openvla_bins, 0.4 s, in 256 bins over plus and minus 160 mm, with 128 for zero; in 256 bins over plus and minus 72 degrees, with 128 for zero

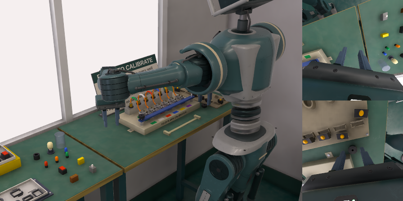R 274 3 1947, 0 91 42, 72 29 -63, 45. L -160 90 1531, 0 91 41, -96 11 -24, 36. Base. Camera 849, 0 -91 -42

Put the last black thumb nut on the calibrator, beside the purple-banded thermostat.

128 141 135 128 128 128 105 128 128 128 128 128 128 82 128 128 128
